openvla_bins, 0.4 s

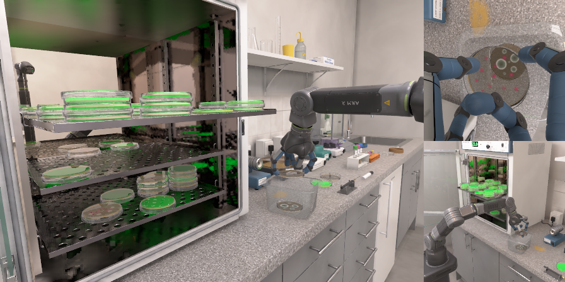R 266 99 837, -2 84 53, 10 53 -84, 0, tips 0 -34 142, 50 0 146, 0 -21 94, -50 0 146. Camera 366, -3 -99 -15

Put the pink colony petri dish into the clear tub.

128 156 133 125 128 128 0 128 128 128 128 128 128 128 128 128 128 128 128
